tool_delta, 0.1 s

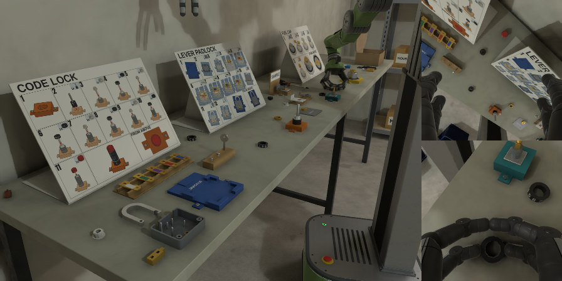R 611 441 1727, -4 80 -60, -100 0 6, 0, tips 18 -9 130, 18 4 130, -18 23 130, -18 -22 130. L -67 52 1163, -1 100 0, -8 0 100, 126, tips 18 74 147, 18 -74 147, -18 -74 147, -18 74 147. Base. Camera 455, 0 38 92, 100 0 0

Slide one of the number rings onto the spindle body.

R509505492500500499501t500502499i500498499m500498499r500502499 L500500500500500500500 B500500500
